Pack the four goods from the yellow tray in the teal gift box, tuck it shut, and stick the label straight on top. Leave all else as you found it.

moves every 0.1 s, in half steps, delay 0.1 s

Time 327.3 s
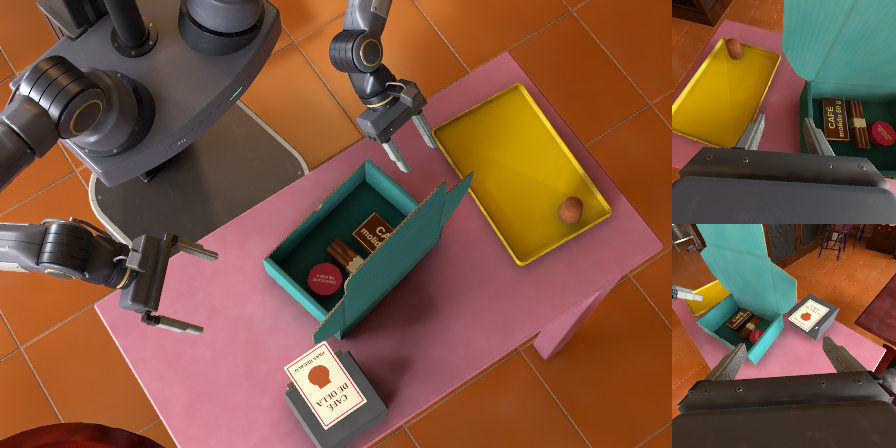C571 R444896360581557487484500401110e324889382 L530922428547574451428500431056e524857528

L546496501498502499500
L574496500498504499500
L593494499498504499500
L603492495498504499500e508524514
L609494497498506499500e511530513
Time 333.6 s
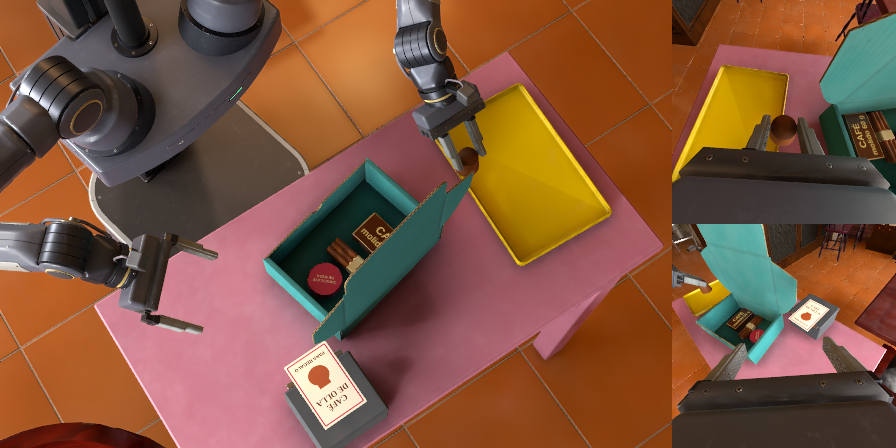C571 R443896360581557487484500401110e324889382 L548923426539570441417500445038e525863537

L419484464
L427488446500504500500
L430492429
L435494418e510512399
L436496411500502500500e505518392
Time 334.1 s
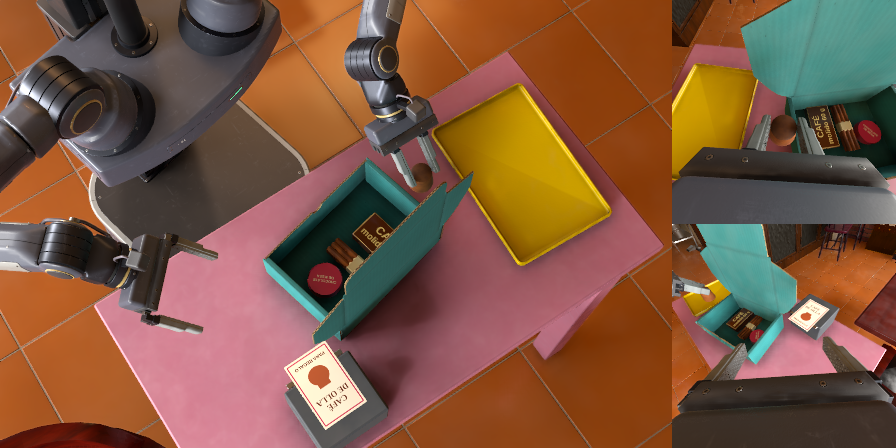C571 R443896360581557487484500401110e324889382 L528920413538570440416500446038e527862519

L436496407e499518388
L438496408499502502500e489514392
L436496407e480514391
L440496409500502500500e473514396
L438496408e467518395
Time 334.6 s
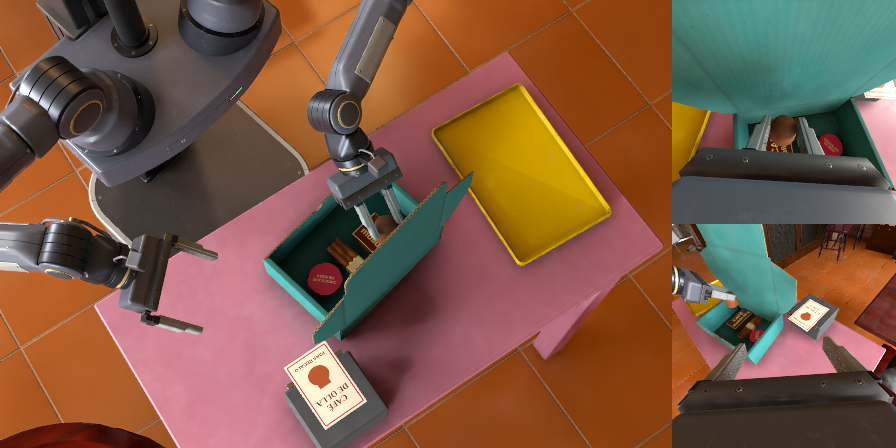C571 R443896360581557487484500401110e324889382 L512919388537571440415500448038e524866491

L440498412500502500500
L451512429
L467524450498502499500
L482520475
hold
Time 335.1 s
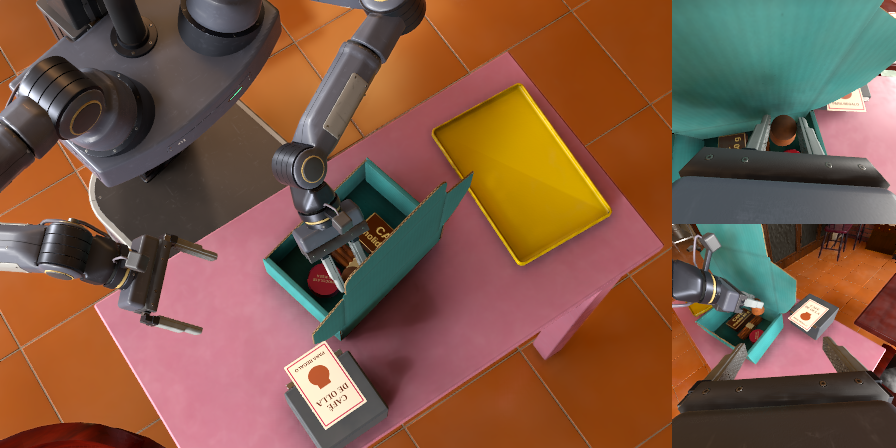C571 R443896360581557487484500401110e324889382 L500922369536571439414500449038e516870473

hold
hold
hold
hold
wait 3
L501516503
